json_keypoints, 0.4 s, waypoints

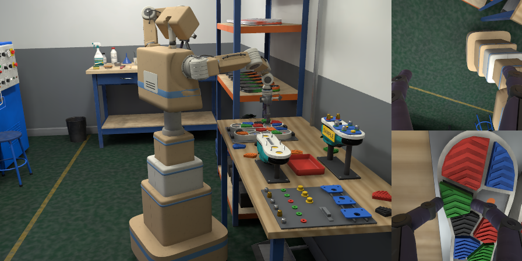R 502 -213 57, 0 0 -100, -46 -89 0, 37, tips 0 -27 146, 0 27 146. L 286 373 384, 0 0 -100, 0 -100 0, 126, tips 0 75 146, 0 -74 147. Base. Camera -857 -1842 649, 46 84 -30, 87 -49 -2
{"right": {"points": [501.4, -212.4, 176.5, 515.2, -187.6, 56.5, 488.8, -237.9, 56.5], "thumb": [0.0, -26.6, 145.9], "index": [0.0, 26.8, 146.2]}, "left": {"points": [286.4, 373.1, 504.3, 286.3, 299.9, 384.4, 286.2, 446.0, 384.2], "thumb": [0.0, 74.5, 146.0], "index": [0.0, -74.0, 146.5]}, "base": [0.0, 0.0, 0.000]}

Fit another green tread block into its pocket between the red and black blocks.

{"right": {"points": [500.4, -214.8, 175.9, 511.0, -196.6, 56.0, 491.5, -233.7, 55.9], "thumb": [0.0, -18.1, 143.0], "index": [0.0, 13.0, 142.4]}, "left": {"points": [286.5, 373.2, 504.2, 286.3, 300.1, 384.2, 286.2, 446.2, 384.1]}}
